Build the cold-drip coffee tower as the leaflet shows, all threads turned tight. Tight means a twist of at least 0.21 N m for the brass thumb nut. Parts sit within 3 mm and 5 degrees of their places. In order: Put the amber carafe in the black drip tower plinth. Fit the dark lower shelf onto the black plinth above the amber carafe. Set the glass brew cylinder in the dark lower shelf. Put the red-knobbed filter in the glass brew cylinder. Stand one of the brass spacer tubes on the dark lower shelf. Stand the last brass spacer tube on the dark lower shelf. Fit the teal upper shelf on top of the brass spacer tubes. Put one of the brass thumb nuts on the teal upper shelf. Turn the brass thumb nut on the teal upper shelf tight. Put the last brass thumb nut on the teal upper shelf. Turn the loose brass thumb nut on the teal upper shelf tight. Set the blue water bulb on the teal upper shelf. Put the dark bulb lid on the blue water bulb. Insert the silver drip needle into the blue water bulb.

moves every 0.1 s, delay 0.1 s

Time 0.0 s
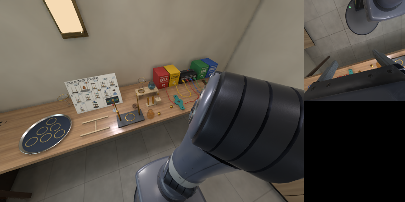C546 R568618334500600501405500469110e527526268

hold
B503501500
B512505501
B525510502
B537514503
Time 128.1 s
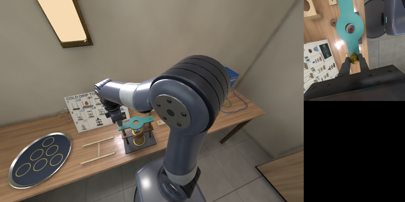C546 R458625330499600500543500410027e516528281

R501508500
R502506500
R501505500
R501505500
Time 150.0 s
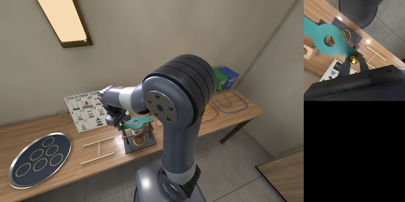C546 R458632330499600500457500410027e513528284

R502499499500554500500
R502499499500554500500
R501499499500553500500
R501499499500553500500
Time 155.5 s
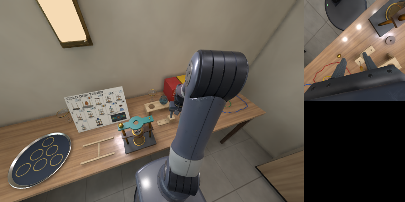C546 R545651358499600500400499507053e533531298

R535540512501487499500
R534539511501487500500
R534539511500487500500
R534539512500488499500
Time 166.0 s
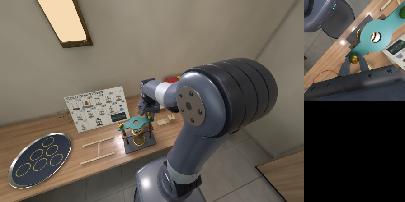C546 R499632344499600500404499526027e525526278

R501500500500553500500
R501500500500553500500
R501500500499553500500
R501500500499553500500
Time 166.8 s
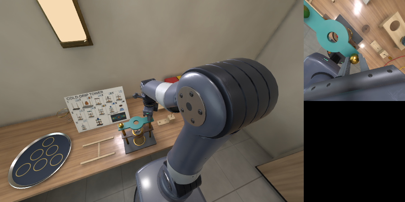C546 R499632344499600500528500596027e525526278

R500501500499549500510
R500501500499531500509
R501500500499512500500
hold
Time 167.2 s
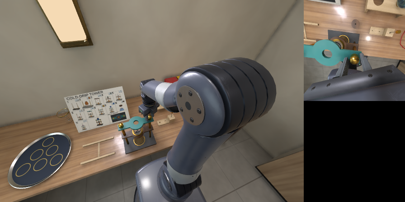C546 R499632344499600500575501566036e525526278

R501500499500496501500
R500500500500477501500
R500500500500458500500
R500500500501449500500
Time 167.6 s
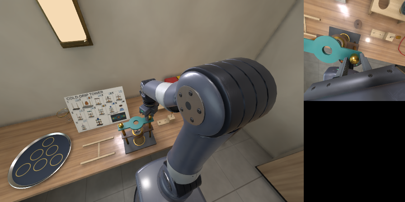C546 R499632344498600500559501581036e525526278

R501500500501447500500
R501499500500446500500
R500499500500447501500
R500500500500446501500
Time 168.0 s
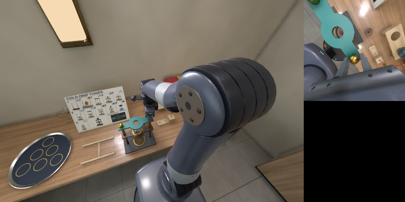C546 R499632344499600500483500599036e525526278

R501500500500447500500
R501500500500446500500
R500500500500447501500
R500500500501446501500
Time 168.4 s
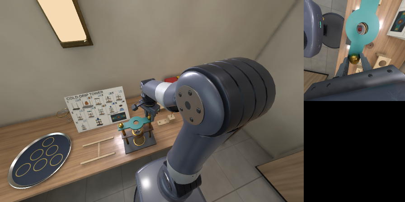C546 R499632344499600500418499557036e525526278

R501499500501446500500
R501499499500447500500
R500500500500447500500
R500500500500446500500
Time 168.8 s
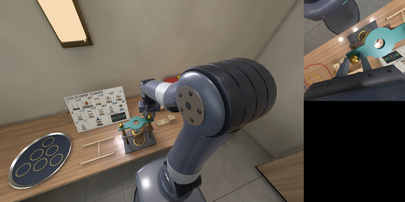C546 R499632343499600500402499481036e525526278

R501500500501446500500
R501500500501447501500
R501500500500447501500
R500499500500446500500
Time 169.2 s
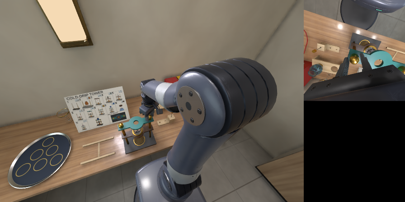C546 R499632344498600500445499416036e525526278

R500499500500446500500
R501500499500447500500
R501500500501447500500
R501500500501447501500
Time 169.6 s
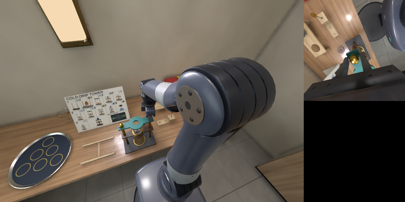C546 R499632343499600500522500402036e525526278

R501500500500447501500
R501500500500446500500
R500499500501446500500
R500499500501447500500
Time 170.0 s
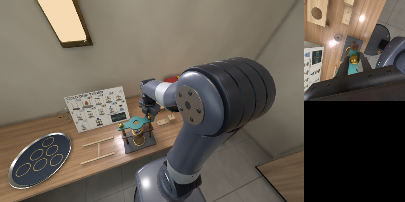C546 R499632344499600500586501448036e525526278

R501500500500451500500
R501500500500469500500
R500500500500489501500
hold
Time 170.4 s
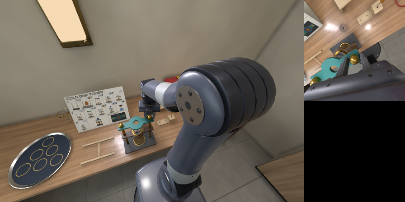C546 R499632344499600500600501503036e525526278

R501500499500500500479
hold
hold
hold
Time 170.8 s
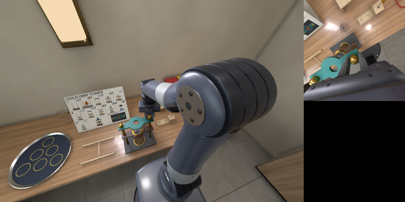C546 R499632343499600500600501504027e525526278

hold
hold
R500500500500523500500
R500500500500545500500
R500500500500553500500
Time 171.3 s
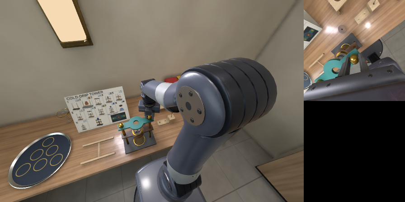C546 R499632343499600500598501481027e525526278

R501500500499553500500
R501500500499554500500
R501500500499553499500
R501500500499553499500
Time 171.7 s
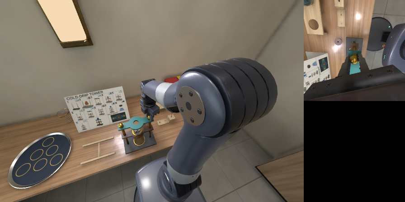C546 R499632344498600500554501416027e525526278

R501500500499553500500
R501500500499554500500
R501500500499554500500
R501500500499554500500
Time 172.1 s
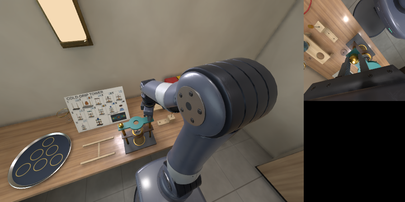C546 R499632344498600501478500402027e525526278

R501500500499554500500
R501500499499554500500
R501500499499554500500
R501500499499554500500
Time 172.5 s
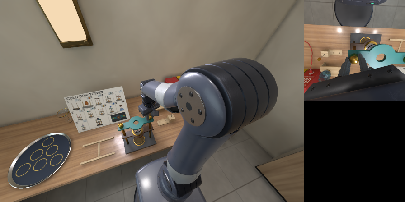C546 R499632344499600501415500447027e525526278

R501500499499554500500
R501500499499553500500
R500500499499554501500
R500500499499554501500
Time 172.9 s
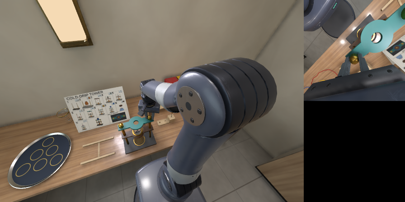C546 R499632344499600501403499525027e525526278

R500500499499554500500
R500500499499554500500
R500500499499553500500
R500500500499553500500
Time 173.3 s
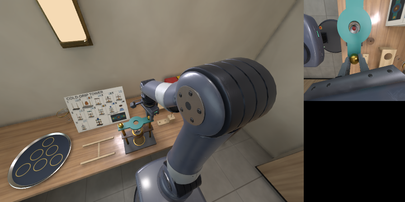C546 R499632344499600500450499587027e525526278

R500500500499554500500
R500500500499554500500
R500500500499554500500
R500500500499554500500
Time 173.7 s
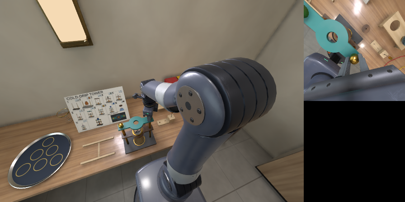C546 R499632344499600500528500596027e525526278

R500500500499549500510
R500500500499531500500
hold
R501499500500502500500
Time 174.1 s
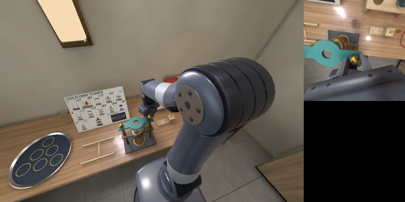C546 R499632344499600500576501565037e525526278

R501499500500497500500
R500500500500478501500
R500500500500457501500
R501500499501448500500
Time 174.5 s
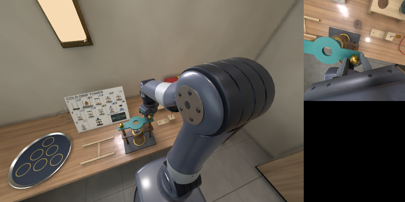C546 R498632344498600500560501580037e525526278

R501499499501447500500
R501499500500446500500
R500500501500446500500
R500500500500447501500
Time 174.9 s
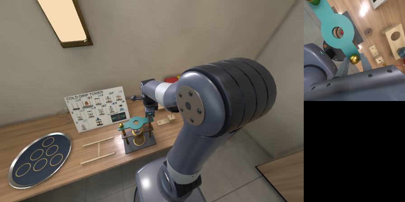C546 R499632344499600500484500599037e525526278

R501500499500447501500
R501500500500447500500
R501500500501446500500
R500500500500446500500
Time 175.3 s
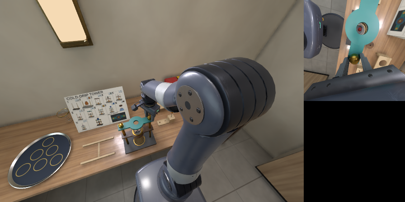C546 R499632344499600500418499558037e525526278

R501499500500447500500
R500500500500446501500
R501500500500447501500
R501500500501447500500
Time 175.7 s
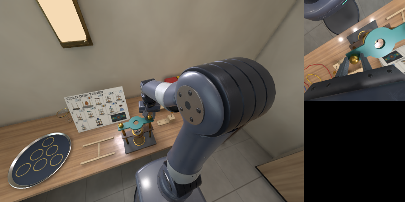C546 R499632343498600500402498481037e525526278

R500499500501447500500
R500499499500447500500
R501500500500447500500
R501500500500446500500
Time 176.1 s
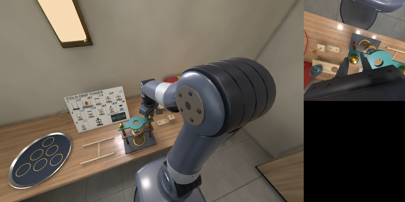C546 R499632343499600500444499417037e525526278

R501500500500446501500
R500500500500447501500
R500500500501447500500
R500499500501447500500
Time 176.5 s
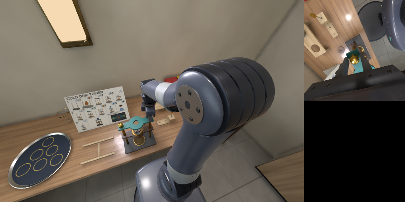C546 R499632344499600500522500402037e525526279

R501499500500447500500
R501500500500446501500
R501500500500446501500
R501500500501447500500
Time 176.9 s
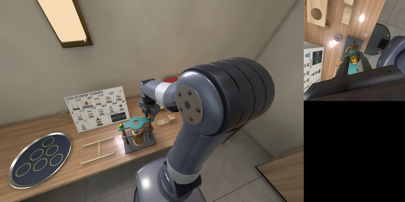C546 R499632344498600500585501448037e525526278

R501500500501451500500
R500500499500469500500
R500499500500489500500
hold
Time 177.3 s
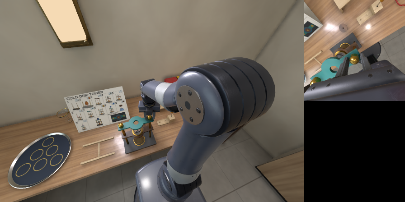C546 R499632343499600500600501502037e525526278

R501500500500500501478
hold
R501500500500500500500
hold
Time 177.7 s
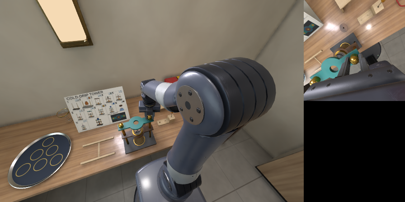C546 R499632344498600500600502502028e525526278

hold
hold
R500499500500522500500
R500500500500544500500
R500500500500553499500
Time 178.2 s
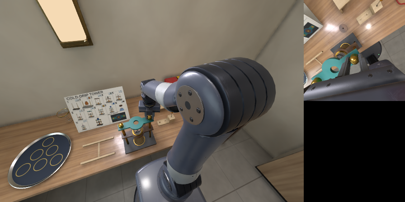C546 R499632344498600500599502490027e525526278

R500500500499553499500
R500500500499554500500
R500499500499554500500
R500499500499554500500
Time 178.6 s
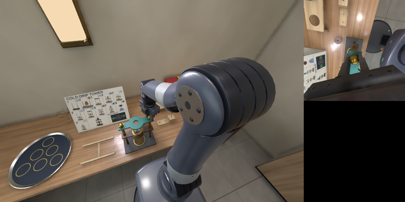C546 R499632344499600500563501422027e525526278

R500499500499554500500
R500500500499554500500
R500500500499553500500
R500500500499553500500
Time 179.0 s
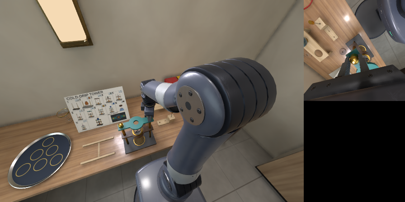C546 R499632344498600501487500401027e525526278

R500500500499554500500
R500500500499554500500
R500500500499554500500
R500500500499553500500
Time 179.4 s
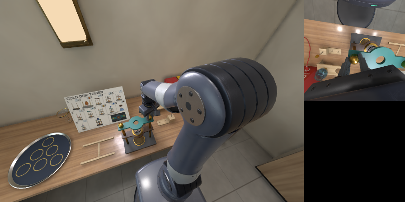C546 R499632344499600501420500440027e525526278

R500499500499554500500
R500499500499554501500
R500500500499554501500
R500500500500553500500
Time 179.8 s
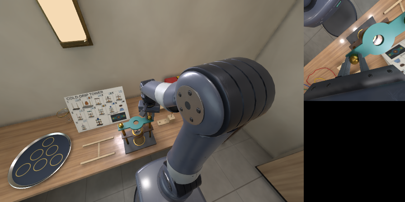C546 R499632344499600500401499516027e525526278

R500500500500554500500
R500500500500554500500
R500500500500554500500
R500500500499553500500
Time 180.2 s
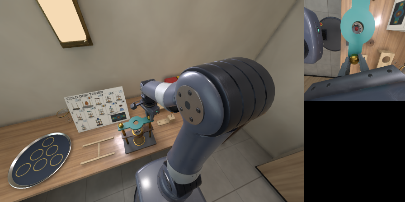C546 R499632344499600500443499582027e525526278

R500500500499553500500
R501500500499554500500
R501500500499553500500
R500500500499554500500
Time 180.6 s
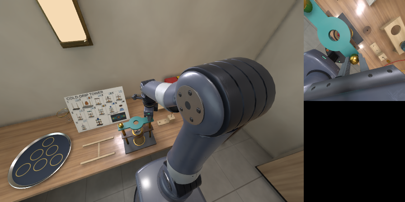C546 R499632344498600500518500598027e525526278

R500499500499550500510
R500499500499532500509
hold
R501500499
